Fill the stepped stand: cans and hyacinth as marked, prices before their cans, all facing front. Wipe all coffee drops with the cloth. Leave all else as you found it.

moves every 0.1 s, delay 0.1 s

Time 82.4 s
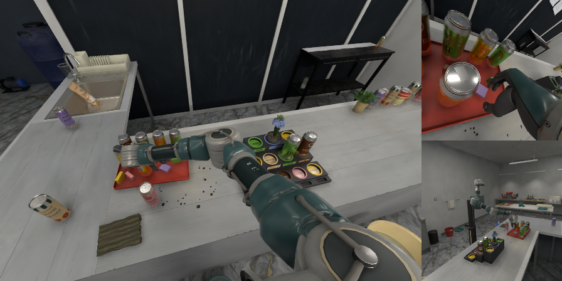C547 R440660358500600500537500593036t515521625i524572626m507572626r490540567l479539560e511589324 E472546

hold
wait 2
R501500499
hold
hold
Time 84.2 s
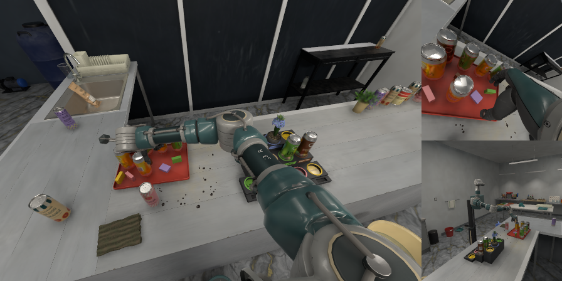C547 R437639358500600500504500600070t515504625i524589626m507589626r490540567l479539560e518578329 E472546

R495496499500480500500e513492504
R495496498500480501500
R496497498500480500500
R495496499501480500500
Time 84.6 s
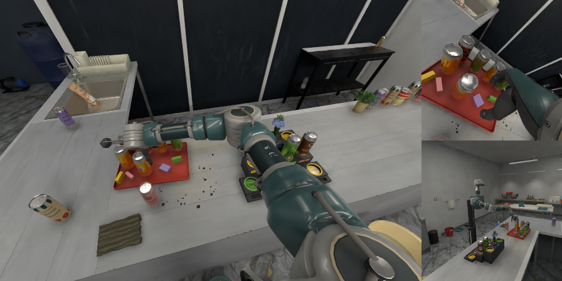C547 R434638358500600500472500596070t515504625i524589626m507589626r490540567l479539560e524575331 E472546

R495497500501481500500
R494497499500480500500
R494498499500480500500
R494498499500480501500e506494502
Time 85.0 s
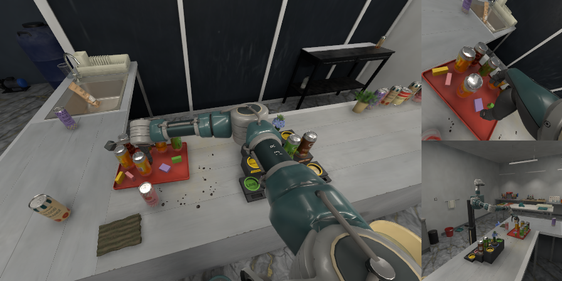C547 R432637358501600500446500584070t515504625i524589626m507589626r490540567l479539560e528574332 E472546

R494498499500480501500e505494502
R495498499500481500500
R495499499500481500500
R494499499500480500500
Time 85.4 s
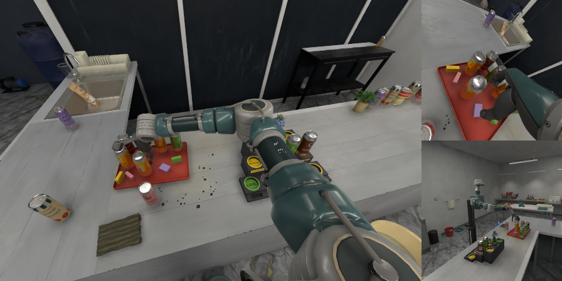C547 R430636358500600500427500569070t515504625i524589626m507589626r490540567l479539560e530572332 E472546

R494499499500480500500
R494499499500480500500
R494499499500480500500
R494500498500480500500
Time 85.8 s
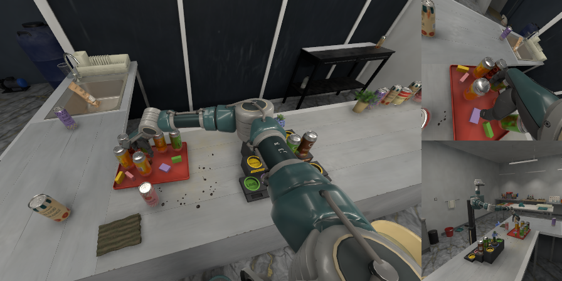C547 R428636359500600500409500542070t515504625i524589626m507589626r490540567l479539560e530571332 E472546

R494500498500480500500
R494500499501480500500
R494500499501480500500
R494500498500480500500
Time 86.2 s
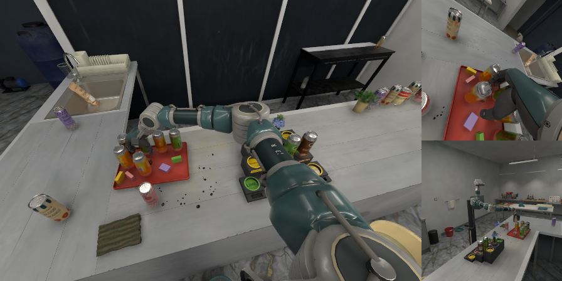C547 R425636359500600500402500519070t515504625i524589626m507589626r490540567l479539560e528573332 E472546

R494500498500480500500
R493500499500480500500
R492501499501482499500
R489504499501489500500
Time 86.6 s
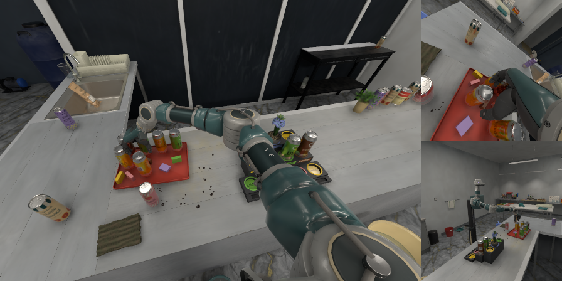C547 R422636359500600500401500488070t515504625i524589626m507589626r490540567l479539560e519577329 E472546

R487508498
R491507499
hold
hold
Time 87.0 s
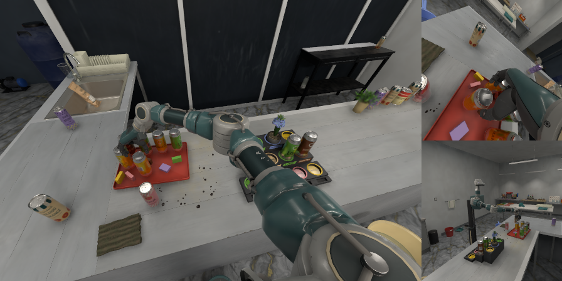C547 R419639359500600500401500484070t515504625i524589626m507589626r490540567l479539560e515579328 E472546

hold
hold
R501507497500500499500e495499499
R502514496e495504498
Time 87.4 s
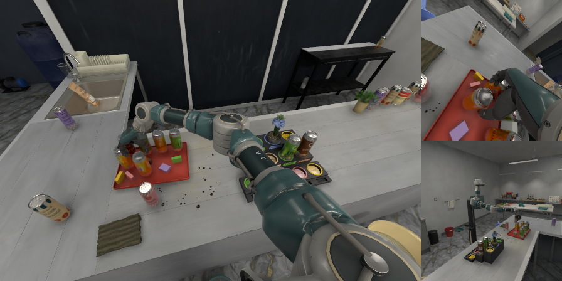C547 R419640359500600500401500484070t515504625i524589626m507589626r490540567l479539560e514579328 E472546

R502520497
R501522498t500502500i500498500m500497500
R500520498t500508500i500493500m500492500
R500515497t500511500i500489500m500488500
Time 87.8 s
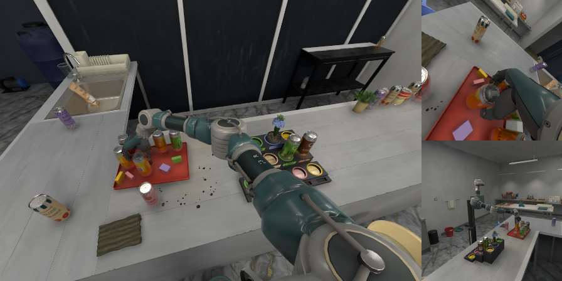C547 R420648359500600500401500484064t515507625i524586626m507586626r490540567l479539560e513583326 E472546

R500508497t500511500i500489500m500488500
R500503498500500500500t500505500i500498500m500499500
Rt501506499i499499499m500498498r500500498l500500499
Rt501515498i499495499m500493497r500500497l500500497
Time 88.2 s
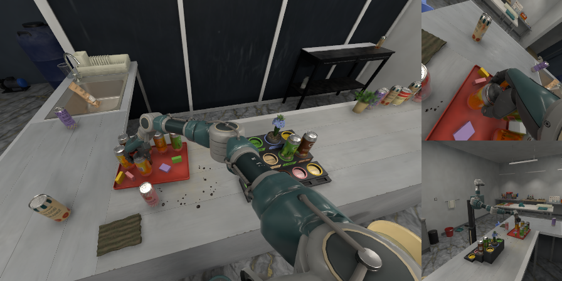C547 R419651359500600500401500484053t515512625i524581626m507581626r490540566l479539560e512585326 E472546

Rt502520497i499491499m499489497r500500497
Rt501519497i499490499r500500497l501500497
R500498498t501521497i499487499m500486498r500500497
R500487499r500500497l501501498
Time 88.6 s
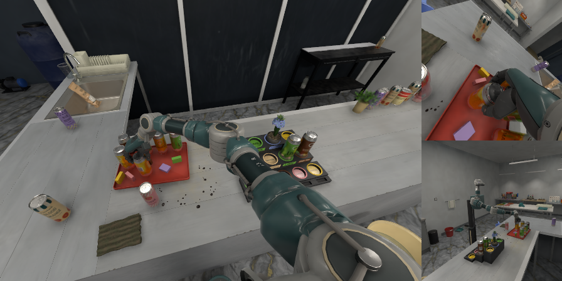C547 R419651359500600500401500484051t515514624i524580625m506580625r490540562l479539556e512585325 E472546

R500472499500501500500r500500497l500500498
R500456499500507501500e513476511
R500448497500513501500t501523496i499490498m500489497r500501497l500500498
R500445497500518500500
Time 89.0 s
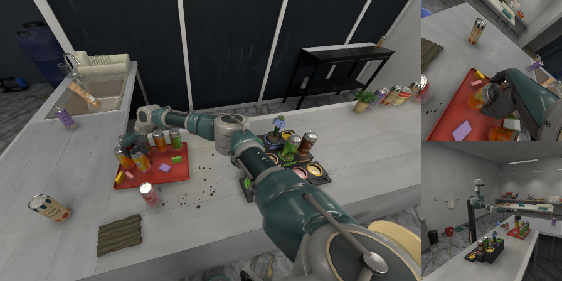C547 R420639359500600500400500490051t515513624i524578626m506579626r490540559l479539554e516580328 E472546

R499445497500520500500
R499447498500520500500r500501498l500501499e510464506
R501447498500520500500e509465504
R507448498500520500500e512465504
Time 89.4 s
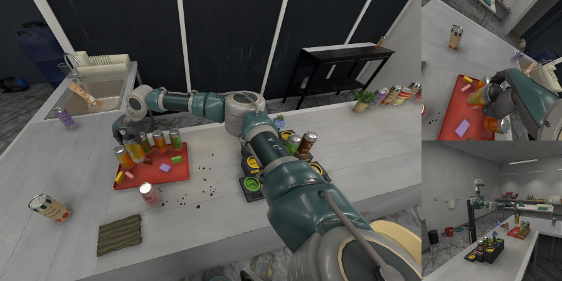C547 R420616358500600500402500521051t515513624i524579625m506579626r490541557l479540552e523563332 E472546

R516451498499521500500r499502499l500501499e518467502
R528460498499521500500
R538468499500520500500
R545478499500520500500
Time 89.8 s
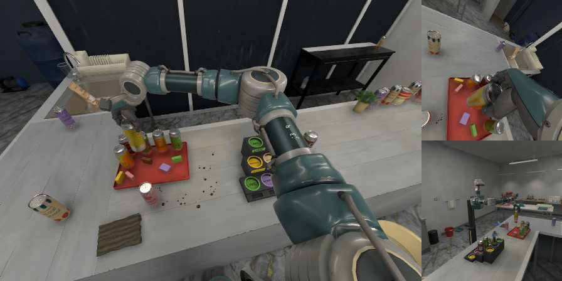C547 R431598359500600500412500548051t515513624i524579625m506579626r490543556l478541551e535550333 E472546

R549486498500520500500
R550492497499520500500e542490495
R550492498499520500500
R550492498500520499500
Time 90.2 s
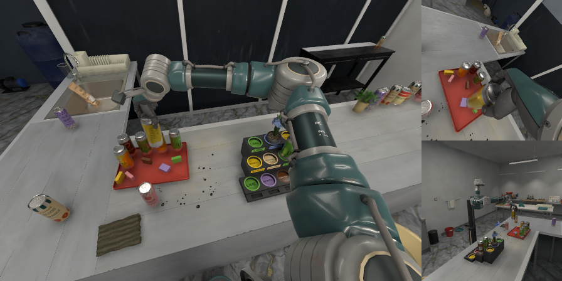C547 R448595359499600500427499568051t515513624i524579625m506579626r490543556l478541551e548547332 E472546

R550493498500520499500
R550493498500520499500
R550492499499520500500
R550492500499520500500e533497486
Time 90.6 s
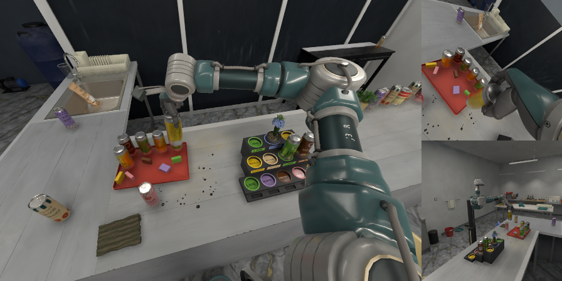C547 R471592360499600500452500588051t515513624i524579625m506579626r490543556l478541551e567545328 E472546

R550492501500520499500
R550492502500520499500
R550493503500520499500
R550493505499521499500
